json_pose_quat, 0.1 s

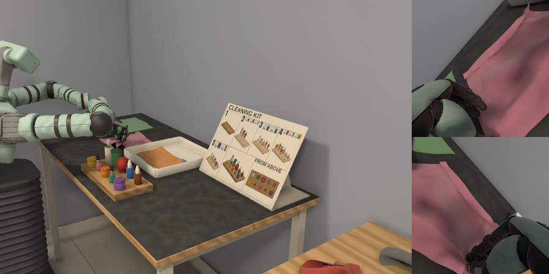R 576 -129 851, 0 0 -100, 100 -1 0, 0, tips 11 32 104, 19 38 104, 3 41 105. L 580 53 832, 0 0 -100, -100 1 0, 38, tips 12 -14 104, 18 -65 105, 3 -65 105. Base. Camera -134 -1801 1461, 55 77 -32, 82 -58 0
{"right": {"position": [0.576, -0.129, 0.851], "rotation": [0.001, 0.710, 0.704, 0.001], "gripper": 0.000, "thumb": [0.011, 0.032, 0.104], "index": [0.019, 0.038, 0.104], "middle": [0.003, 0.041, 0.105]}, "left": {"position": [0.580, 0.053, 0.832], "rotation": [0.001, -0.704, 0.710, 0.000], "gripper": 0.038, "thumb": [0.012, -0.014, 0.104], "index": [0.018, -0.065, 0.105], "middle": [0.003, -0.065, 0.105]}, "base": [0.000, 0.000, 0.000]}

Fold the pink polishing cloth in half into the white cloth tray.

{"right": {"thumb": [0.014, 0.044, 0.100], "index": [0.016, 0.030, 0.101], "middle": [0.004, 0.037, 0.103]}, "left": {"position": [0.580, 0.052, 0.826], "thumb": [0.013, -0.014, 0.105], "index": [0.019, -0.065, 0.106]}}
